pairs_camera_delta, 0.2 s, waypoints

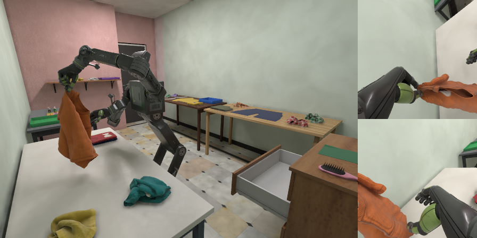R -565 17 1113, -28 67 -69, -95 -8 30, 60, tips 15 9 125, 21 84 126, 4 84 126, -13 85 122, -28 86 110. L -591 -155 926, -7 99 -14, 97 4 -23, 0, tips 15 -41 125, 16 -56 127, 6 -45 63, -10 -43 56, -22 -42 51. Base. Camera 1370, -2 -96 -27

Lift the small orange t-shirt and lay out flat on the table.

R: position x=+0 y=+1 z=-6 rotation rx=-0.3 ry=+2.8 rz=+1.1 grip=-1 thumb thumb_x=-1 thumb_y=+0 thumb_z=+0 index index_x=+0 index_y=-1 index_z=+0 little little_x=+0 little_y=+0 little_z=+0 | L: position x=-15 y=+0 z=+2 rotation rx=-1.0 ry=+0.0 rz=+0.2 thumb thumb_x=+5 thumb_y=-40 thumb_z=-23 index index_x=+10 index_y=+42 index_z=-26 middle middle_x=+0 middle_y=+0 middle_z=+0 ring ring_x=+0 ring_y=+0 ring_z=+0 little little_x=+0 little_y=+0 little_z=+0 | base forward=+0 left=+0 turn_left=+0.0
